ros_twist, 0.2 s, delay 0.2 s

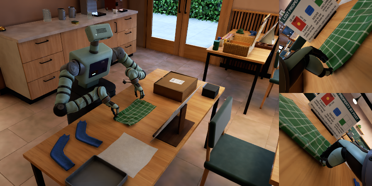R 452 -133 29, 18 1 -98, 97 15 18, 0, tips 12 29 104, 18 39 104, 3 39 105. L 419 154 40, 0 0 -100, -100 -1 0, 27, tips 13 -21 103, 18 -59 104, 4 -61 105. Base. Camera 1395 -1038 968, -55 67 -50, 77 64 2

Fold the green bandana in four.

right_twist: {linear: {x: 0.000, y: 0.000, z: 0.000}, angular: {x: 0.00, y: 0.00, z: 0.00}}
right_gripper: {position: 0.000}
right_thumb: {thumb_x: 0.000, thumb_y: 0.000, thumb_z: 0.000}
right_index: {index_x: 0.000, index_y: 0.000, index_z: 0.000}
right_middle: {middle_x: 0.000, middle_y: 0.000, middle_z: 0.000}
left_twist: {linear: {x: -0.007, y: -0.003, z: -0.011}, angular: {x: 0.00, y: 0.00, z: 0.00}}
left_gripper: {position: 0.033}
left_thumb: {thumb_x: 0.000, thumb_y: 0.000, thumb_z: 0.000}
left_index: {index_x: 0.000, index_y: 0.000, index_z: 0.000}
left_middle: {middle_x: 0.000, middle_y: 0.000, middle_z: 0.000}
cmd_vel: {linear: {x: 0.000, y: 0.000}, angular: {z: 0.00}}
